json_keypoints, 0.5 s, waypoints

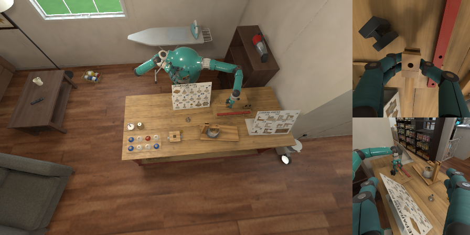R 358 25 1321, 20 93 -29, 98 -21 1, 126, tips 0 -75 146, 12 74 147, -12 74 147. L 317 576 946, 0 0 -100, 95 33 0, 19, tips 0 17 145, 12 -16 146, -12 -21 147. Base. Camera 1238 203 2351, -41 -9 -91, -24 97 1
{"right": {"points": [333.8, -87.0, 1356.1, 286.9, 40.4, 1319.9, 429.7, 9.7, 1321.7], "thumb": [0.0, -74.9, 145.6], "index": [11.5, 73.6, 146.7], "middle": [-11.5, 73.6, 146.7]}, "left": {"points": [317.1, 576.4, 1065.8, 335.7, 582.7, 945.8, 299.0, 570.0, 945.8], "thumb": [0.0, 17.4, 144.7], "index": [11.5, -16.3, 146.3], "middle": [-11.5, -20.6, 147.0]}, "base": [0.0, 0.0, 0.000]}

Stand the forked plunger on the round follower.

{"right": {"points": [333.8, -86.6, 1355.6, 286.7, 40.8, 1319.8, 429.6, 10.4, 1321.7]}, "left": {"points": [324.4, 582.0, 1069.0, 339.9, 567.5, 950.3, 318.5, 556.8, 951.2], "thumb": [0.0, -3.8, 135.5], "index": [11.5, 0.8, 139.7], "middle": [-11.5, 0.8, 138.7]}, "base": [-0.1, 0.0, 0.000]}
